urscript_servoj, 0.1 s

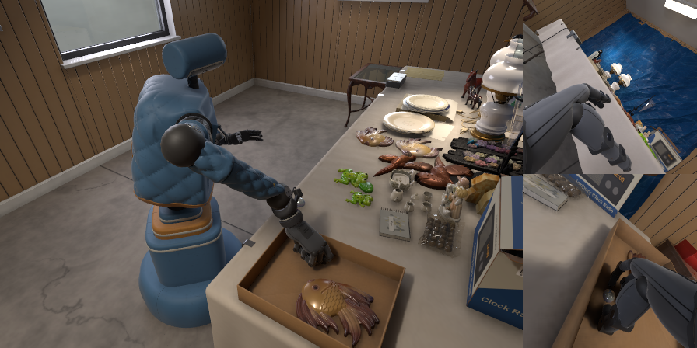R joints 29 119 -51 124 45 -44 106, 405 -590 742, 0 0 -100, 61 -79 0, 20, tips 18 21 107, 26 71 108, 6 44 72, -13 40 64. L joints -15 65 -30 109 45 55 84, 387 273 701, 33 -93 17, -93 -35 -9, 96, tips 17 13 122, 29 -106 123, 6 -107 125, -18 -107 121. Torso joints 164. Camera 159 -1148 1455, 16 81 -56, 98 -21 -3
servoj([0.5089, 2.0714, -0.8897, 2.1670, 0.7792, -0.7674, 1.8510]) # right
rq_move(201) # right
set_thumb([0.018, 0.021, 0.107]) # right
set_index([0.026, 0.071, 0.108]) # right
set_middle([0.006, 0.044, 0.072]) # right
set_ring([-0.013, 0.040, 0.064]) # right
servoj([-0.2694, 1.1359, -0.5281, 1.8950, 0.7817, 0.9546, 1.4617]) # left
rq_move(0) # left
set_thumb([0.017, 0.013, 0.122]) # left
set_index([0.029, -0.106, 0.123]) # left
set_middle([0.006, -0.107, 0.125]) # left
set_ring([-0.018, -0.107, 0.121]) # left
set_torso([0.164])

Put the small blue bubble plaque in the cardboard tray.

servoj([0.5126, 2.0965, -0.8833, 2.1755, 0.8081, -0.7592, 1.8358]) # right
rq_move(210) # right
set_thumb([0.018, 0.024, 0.107]) # right
set_index([0.026, 0.069, 0.107]) # right
set_middle([0.006, 0.044, 0.069]) # right
set_ring([-0.013, 0.040, 0.061]) # right
set_index([0.029, -0.106, 0.124]) # left
